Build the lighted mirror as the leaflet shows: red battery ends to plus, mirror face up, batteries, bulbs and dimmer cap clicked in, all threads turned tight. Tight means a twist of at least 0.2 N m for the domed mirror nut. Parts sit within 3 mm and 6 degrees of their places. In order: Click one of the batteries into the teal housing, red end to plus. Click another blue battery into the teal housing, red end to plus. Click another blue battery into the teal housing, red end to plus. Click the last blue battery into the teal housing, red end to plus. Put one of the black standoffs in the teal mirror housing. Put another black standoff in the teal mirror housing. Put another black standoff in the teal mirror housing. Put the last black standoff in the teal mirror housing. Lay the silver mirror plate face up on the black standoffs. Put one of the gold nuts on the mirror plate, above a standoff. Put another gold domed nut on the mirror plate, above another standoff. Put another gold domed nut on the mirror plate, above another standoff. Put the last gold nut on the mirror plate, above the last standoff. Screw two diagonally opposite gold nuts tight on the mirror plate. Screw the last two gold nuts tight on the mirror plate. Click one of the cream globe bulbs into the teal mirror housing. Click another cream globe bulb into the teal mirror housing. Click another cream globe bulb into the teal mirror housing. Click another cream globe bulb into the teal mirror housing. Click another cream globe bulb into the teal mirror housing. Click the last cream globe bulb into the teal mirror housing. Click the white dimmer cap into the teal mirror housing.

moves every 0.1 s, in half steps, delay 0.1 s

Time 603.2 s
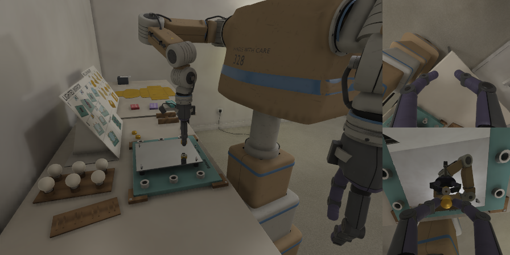C523 R496585412500600501479499598019t500482645i500518646e465489445 L556564306500600500456500410030t500524646i500477647e598482280

R553498430498458500500
R536498452498470500500
R521498475498484500500
R507498493498494500500
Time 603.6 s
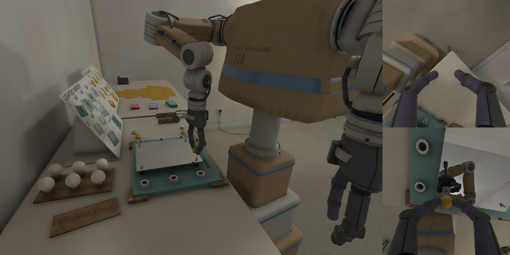C523 R504585400500600501457499590019t500482645i500518646e472489433 L556564306500600500456500410030t500524646i500477647e598482280

hold
hold
hold
R500506502501500496500
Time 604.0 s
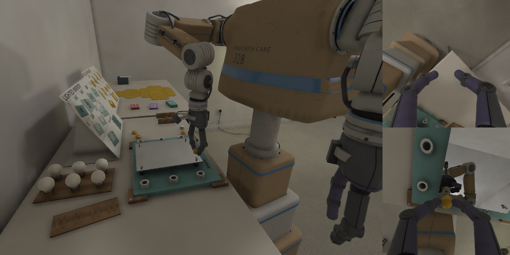C523 R504585400500600500456500590019t500482645i500518646e472489433 L556564306500600500456500410030t500524646i500477647e598482280

R498516502501500494500
R498518502
R500512502
R500508502
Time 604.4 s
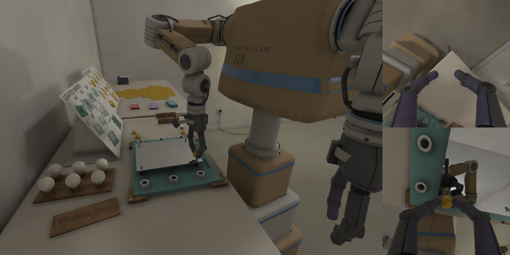C523 R504589400502600501456500590019t500482645i500518646e472492434 L556564306500600500456500410030t500524646i500477647e598482280

R500508502
R501506504
R503504504
R502502502
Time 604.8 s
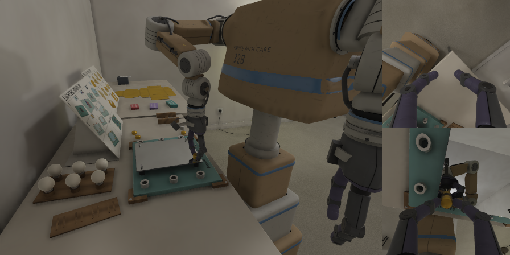C523 R504590400502600501456500590019t500482645i500518646e472494434 L556564306500600500456500410030t500524646i500477647e598482280

R500502502500508500500
R500500502500544500500
R501498504500586500500
R501498504500608500500
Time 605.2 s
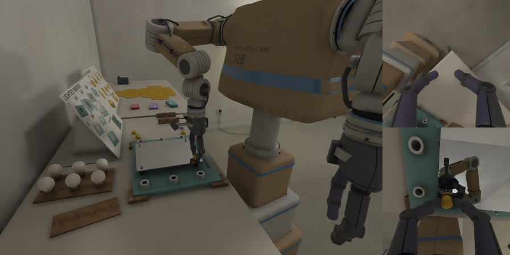C523 R504591400503600500486500599019t500482645i500519646e471496435 L556564306500600500456500410030t500524646i500477647e598482280

R501498504500612500500
R501498504500612500500e498502502
R503498504500612500500e500494498
R503498504500612500500e501492496
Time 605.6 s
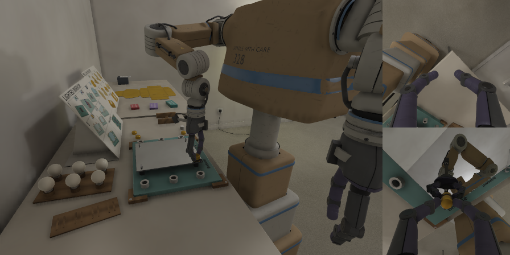C523 R504591400502600498562500578019t500482645i500518646e471498436 L556564306500600500456500410030t500524646i500477647e598482280

R503498504500610500500e503498495
R503498504500612500500
R505498503500610500500e503494493
R505498503500610500500
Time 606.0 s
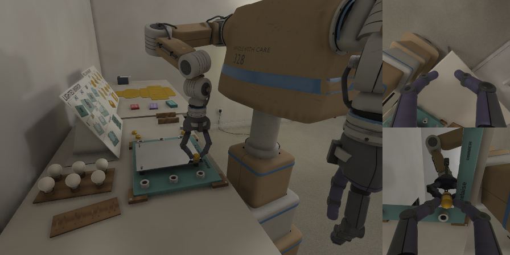C523 R504591400500600498600500509019t500482645i500518646e471497436 L556564306500600500456500410030t500524646i500477647e598482280

R504498501500612500500e505492491
R504498501500614500500e507496491
R502498502500610500500e505498493
R502498502500610500500e505498493
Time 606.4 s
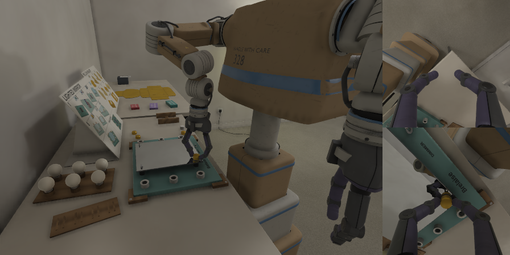C523 R505591400498600499575500434019t500482645i500518646e472497434 L556564306500600500456500410030t500524646i500477647e598482280

R502498502500612500500e505502493
R502498500498610500500e507494491
R502498500498610500500e505498493
R502498500500612500500
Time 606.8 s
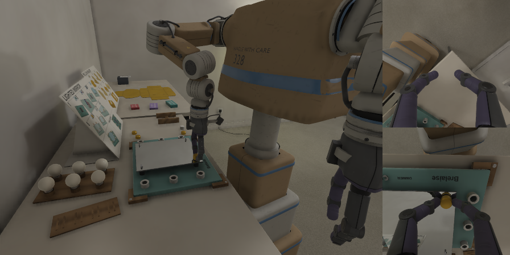C523 R505591400497600500504500400019t500482645i500517646e473496432 L556564306500600500456500410030t500524646i500477647e598482280

R502498500500604500500
R500496502498566500500
R500496502498526500500
hold
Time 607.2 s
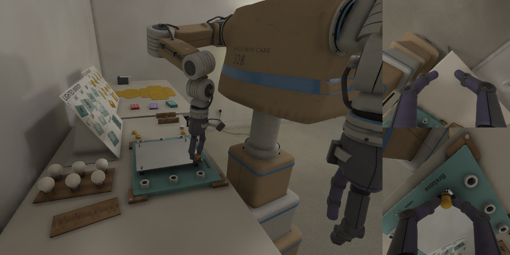C523 R505591400498600501456500410019t500482645i500517646e473499433 L556564306500600500456500410030t500524646i500477647e598482280

hold
Rt500504499i500495499
R502494502t500501500i500499500e501488496
R502484502t500498500i500502500e501480496
R499474504500498500500t500496500i500504500e498468498
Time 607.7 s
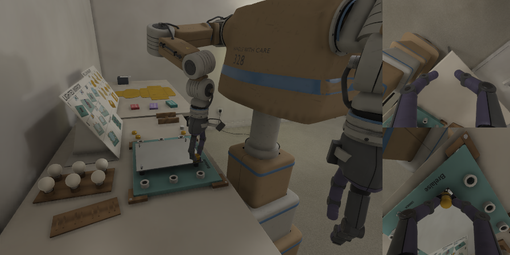C523 R505590400498600501456500410022t500480646i500519646e473497433 L556564306500600500456500410030t500524646i500477647e598482280

R486466516500492500500t500494500i500506500e489458510
R468466533500480500500i500506500e476454530
R445472554500464498500
R424484576502450498500
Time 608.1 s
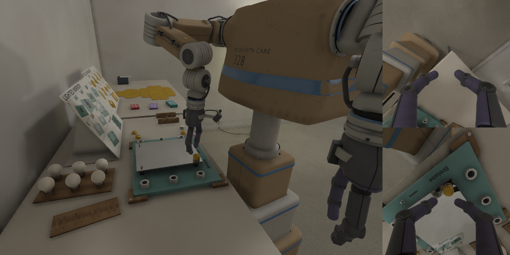C523 R498584406498600501470500405034t500474646i500525646e468488440 L556564306500600500456500410030t500524646i500477647e598482280

R414492587502444498500t500499500i500501500
R410494590500442500500
R410496588500440500500
R410498588500440500500
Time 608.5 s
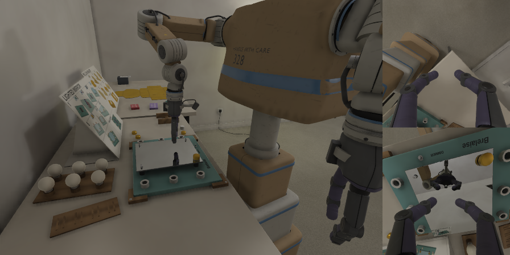C523 R480583423499600500511500401035t500473646i500525646e459485464 L556564306500600500456500410030t500524646i500477647e598482280

R408498588502440500500
R410498588502440500500
R408500590502438500500
R410502588500440500500
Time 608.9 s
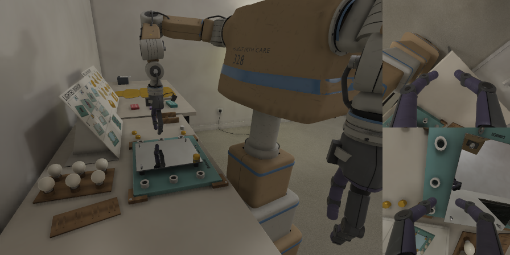C523 R460583442500600500552500415035t500473646i500525646e459483487 L556564306500600500456500410030t500524646i500477647e599482280

R411506585500440500500
R411512585502440502500e512520553
R424522576502446502500
R438530563500452502500
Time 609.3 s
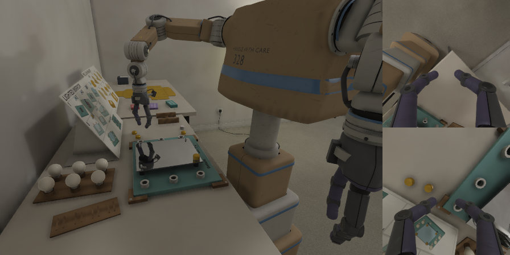C523 R441586459501600500582499443035t500473646i500525646e461486500 L556564306500600500456500410030t500524646i500477647e599482280

R461532540500464502500e501528506
R482526519502478502500e495530497
R495516505502490502500e497518492
R500504500500496502500
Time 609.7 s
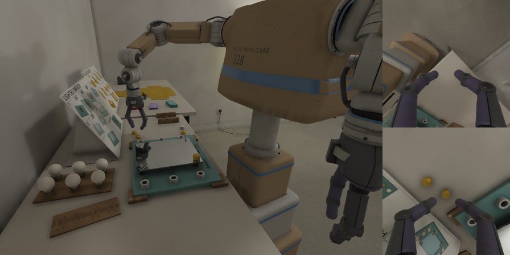C523 R435592465501600500591500459035t500473646i500525646e461491501 L556564306500600500456500410030t500524646i500477647e599482280

hold
hold
hold
hold
R504496497
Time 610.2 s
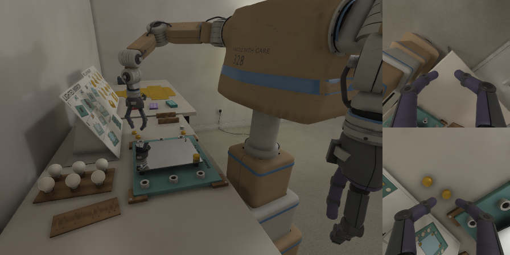C523 R436592465500600500591500459035t500473646i500525646e462491501 L556564306500600500456500410030t500524646i500477647e599482280

hold
hold
hold
R500508500
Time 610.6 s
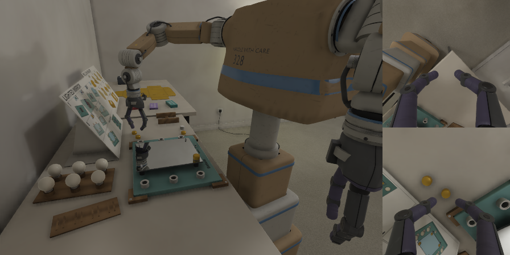C523 R436592464500600500591500459035t500473646i500525646e461491501 L556564306500600500456500410030t500524646i500477647e599482280

R498522500
R500536502
R500544502
R500540502
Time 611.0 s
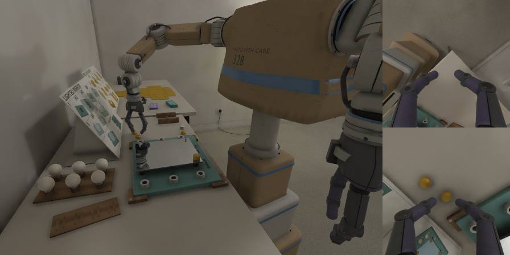C523 R435599464500600500591500459035t500473646i500525646e461495498 L556564306500600500456500410030t500524646i500477647e599482280

R502528502
R502512500
hold
hold
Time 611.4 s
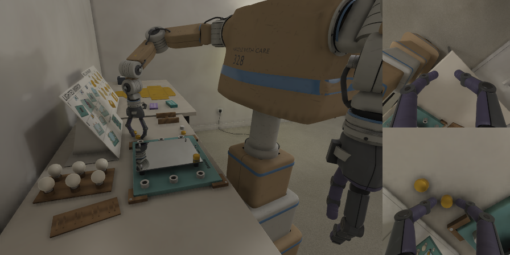C523 R435603464500600500591500459035t500474646i500525646e461497497 L556564306500600500456500410030t500524646i500477647e599482280

Ri500501501
Rt500505500i500496501
hold
Ri500496500
Rt500505500i500495500
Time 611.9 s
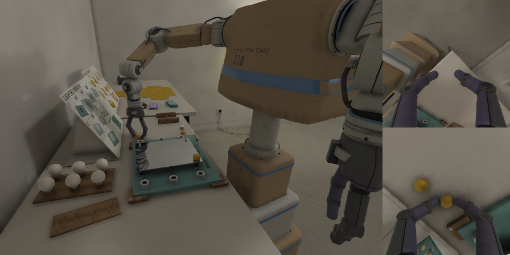C523 R435603464500600500591500459028t500478646i500523647e461497497 L556564306500600500456500410030t500524646i500477647e598482280

Ri500495500
Rt500504500
Rt500505500i500495500
Rt500502499i500497499
Rt500504498i500491497
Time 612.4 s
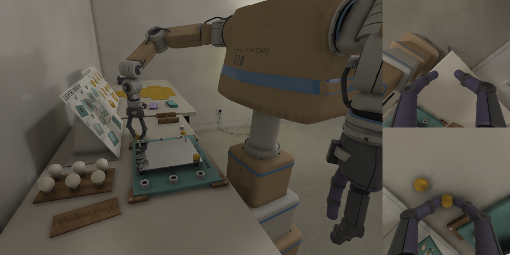C523 R435603464500600500591500459022t500482646i500521647e461497497 L556564306500600500456500410030t500524646i500477647e598482280

Rt500507497i500486495
R502496502t500508497
R502486502
R502470500500496500500
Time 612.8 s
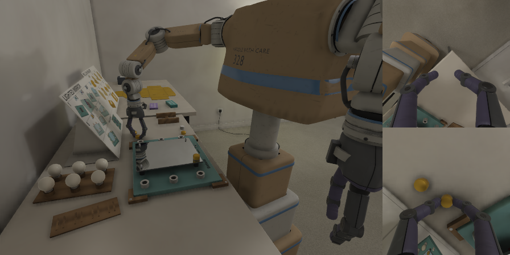C523 R435602464500600500591500459019t500482645i500519646e461497497 L556564306500600500456500410030t500524646i500477647e599482280

R506444489500480500500
R510426472500460500500
R520422441500444500500e491448469
R528432411500434500500e487452439
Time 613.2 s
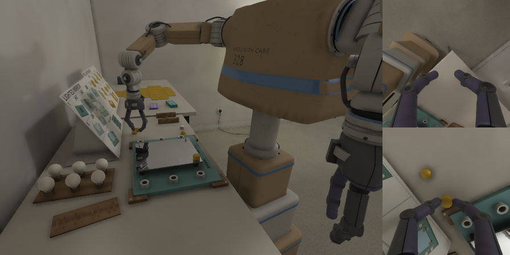C523 R437589457500600500599500484019t500482645i500519646e460488496 L556564306500600500456500410030t500524646i500477647e599482280

R533450394502432498500
R536466384500430498500
R538482383500430500500
R538490381500430500500
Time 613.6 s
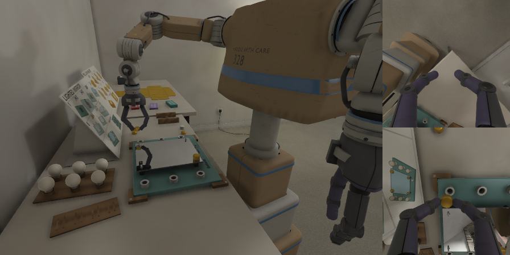C523 R444582434500600500594500534019t500482645i500519646e458483478 L556564306500600500456500410030t500524646i500477647e598482280

R539494381500430500500
R538496381498432500500
R538498381498430500500e532496384
R538498383500430500500
